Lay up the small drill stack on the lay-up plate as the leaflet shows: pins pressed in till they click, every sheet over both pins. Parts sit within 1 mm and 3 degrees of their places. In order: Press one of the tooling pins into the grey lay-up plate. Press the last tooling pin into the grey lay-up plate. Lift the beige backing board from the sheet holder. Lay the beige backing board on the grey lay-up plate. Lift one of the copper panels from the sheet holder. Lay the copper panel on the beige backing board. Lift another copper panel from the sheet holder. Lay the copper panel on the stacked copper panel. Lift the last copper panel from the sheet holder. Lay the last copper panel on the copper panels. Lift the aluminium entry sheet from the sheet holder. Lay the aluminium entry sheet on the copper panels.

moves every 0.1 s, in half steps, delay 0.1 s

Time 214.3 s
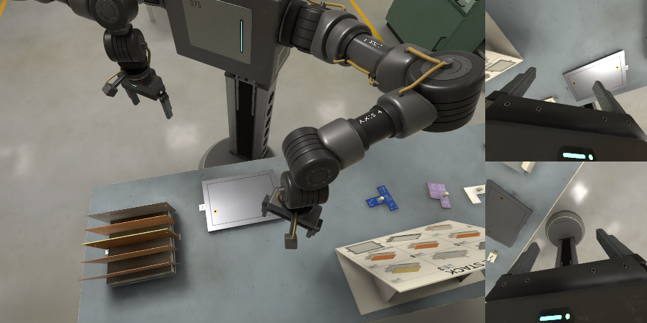C559 R433653386500600500411500545110e377567405 L528668303500600500411500545110e579578329

hold
R500496500 L500494500
R500484500e500484500 L500482500e500484500
R500466500e500466500 L500466500e500466500
R502450501e500452500 L499452502e500454500
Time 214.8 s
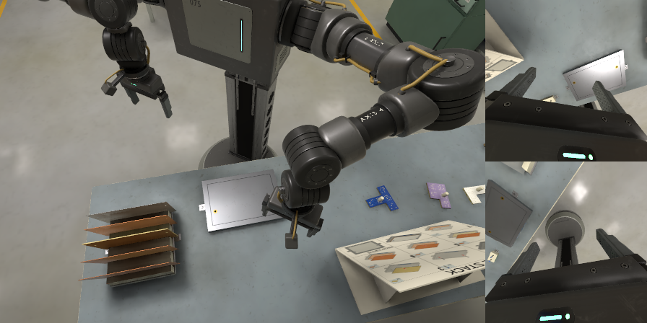C559 R433650386500600500411500545110e377564405 L528665303500600500411500545110e579575329

R500442503e499446504 L500444503e502448501
R499444502e499448504 L500444503e502450501
R500454500e500454500 L500452500e500454500
R500458500e501456498 L498458499e498456499
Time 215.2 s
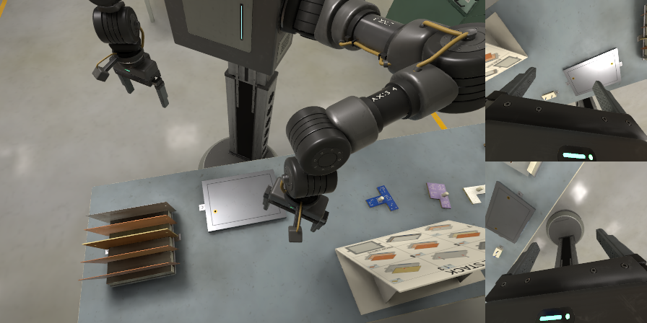C559 R433639386500600500411500545110e377553406 L528654304500600500411500545110e580565329

R500456500e500456500 L501458498e500454500
R500456500e500456500 L500456500e500454500
R500460500e500458497 L499458502e500458500
R500470500e500466494 L499468502e498464496
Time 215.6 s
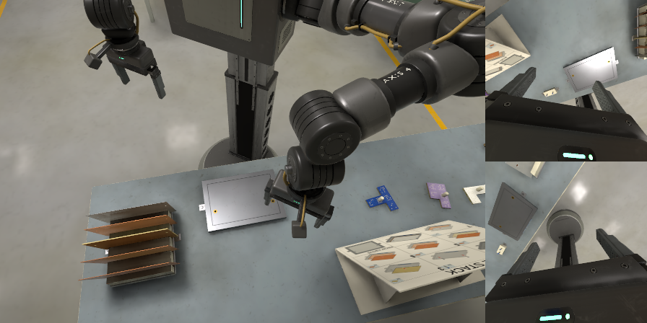C559 R433630386500600500411500545110e377544406 L528645303500600500411500545110e579556329

R500484500 L500484500e500480497
Le500490500
R500500500
hold
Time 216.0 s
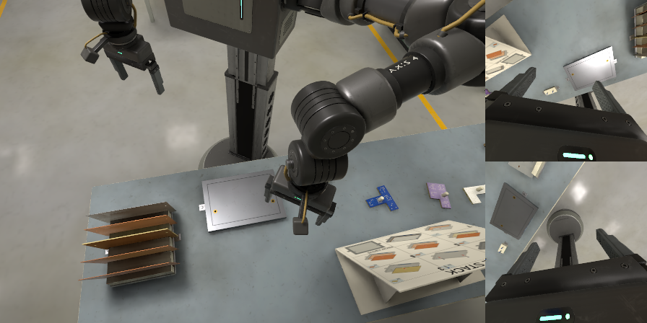C559 R433629386500600500411500545110e377542405 L528644303500600500411500545110e579553329

hold
hold
B502500503
B507500513
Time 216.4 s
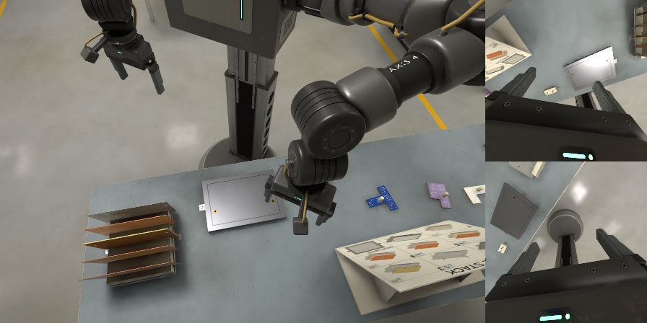C559 R433628386500600500411500545110e377542405 L528643303500600500411500545110e579553329

B514500529
L503502497 B522501546
L505504494 B529502559
R505502491 B534502567
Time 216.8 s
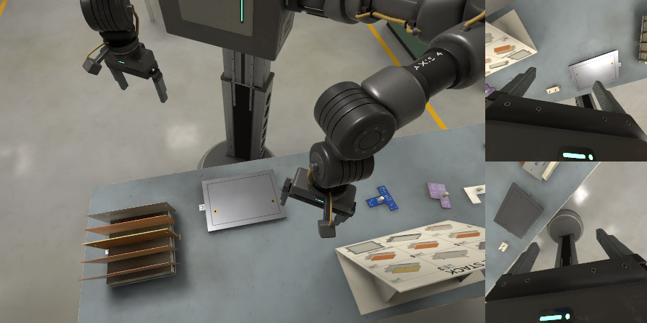C559 R438628372500600500406500534110e381542383 L543643301500600500406500534110e591553332

R505500494 L505502497 B536502570
B535502569
B534502569
B529502559
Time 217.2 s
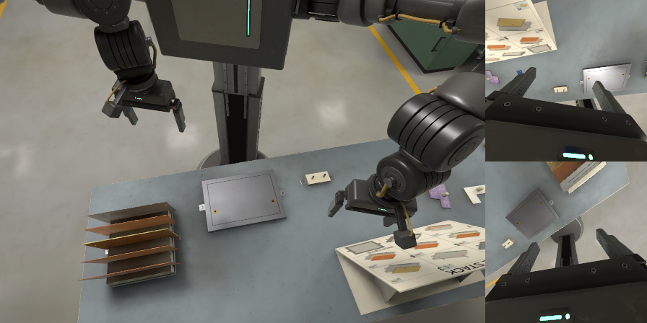C559 R452628347500600500401500514110e394542347 L569644299500600500401500514110e610553340

B524501548
B517501533
L496498502 B509500516
R493500505
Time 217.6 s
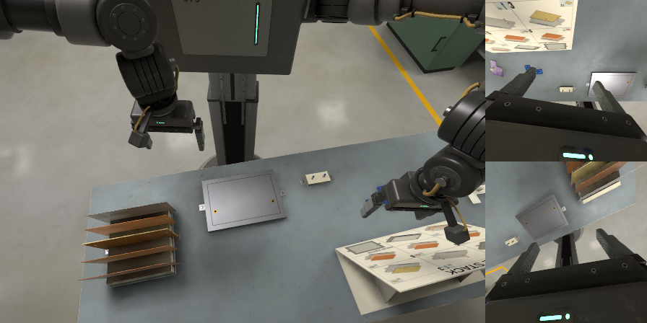C559 R462628335500600501400500504110e403542330 L583644300500600500400500503110e619553346

L492496504
R494498508
hold
hold
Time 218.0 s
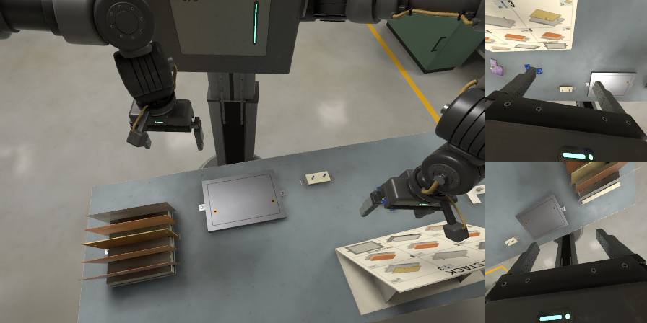C559 R460628337500600500400500504110e402542330 L581643301500600500400500504110e618553345

hold
R501500498
hold
hold
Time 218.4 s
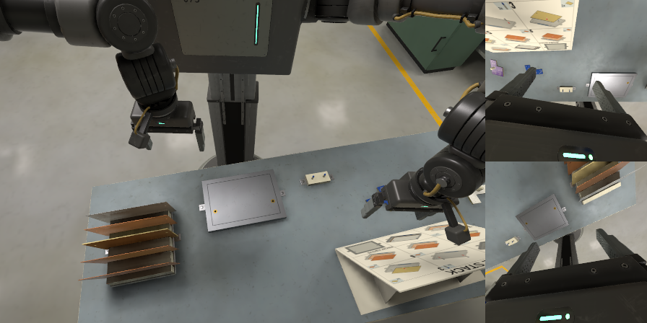C559 R461628336500600500400500504110e402542330 L582644300500600500400500504110e618553345

hold
R495504496501504498460 L498510509500504500460
R489508488503510497460e476500506 L495522522500508500460
R477514481505522491460e457502514 L488540542500514500460
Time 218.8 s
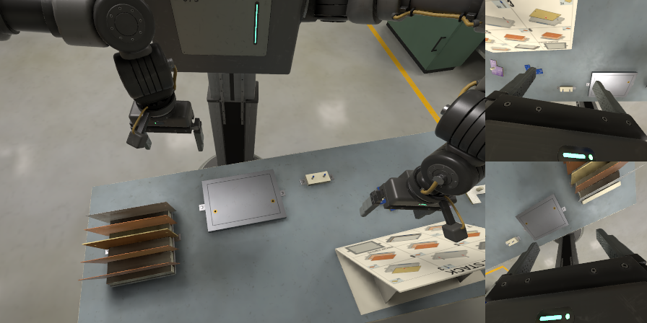C559 R460629335501600501400501507096e400542330 L582646302500600500400500506101e619554346

R467518474508530488460e437514515 L481552557500520500460
R459522471507534485460 L476564569500524500460
R456526468507536485460 L475568573500526500460e523554504
R459526468509538486473 L476568574500526500465
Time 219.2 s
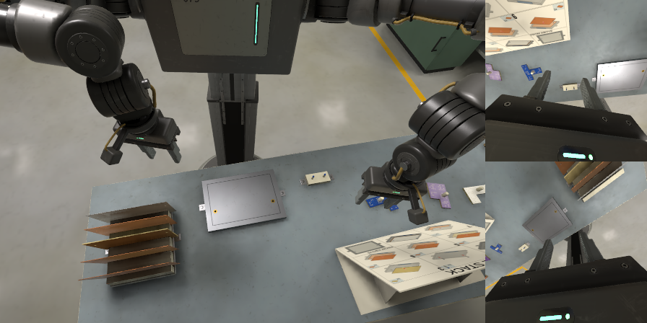C559 R453633330511599505405509529039e387548333 L577657315500600500402500522043e622561346

R460526466512538486500 L479570574500526500500
R462524468512536486500 L479570574500526500500
R461524469513536488500 L479568574502526501500e502564494
R459524468513536488500 L476568574502524501500e501568493
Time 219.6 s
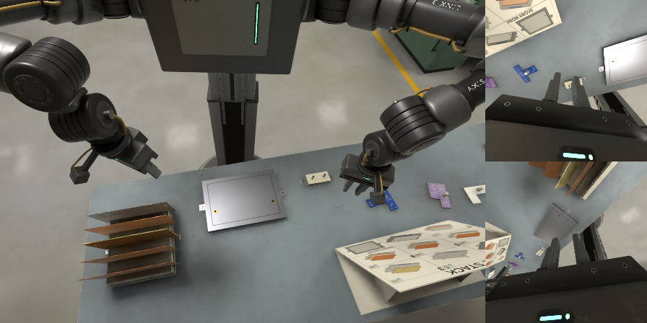C559 R445638323522597509417514553026e373556337 L573672330500600500408500539022e623572345

R457524467515536489500 L476570574500526500500
R460522466515534489500 L478568573500526500500
R462524468515534489500 L479570574500526500500
R461524469517534489500 L478568573499524502500e487584497
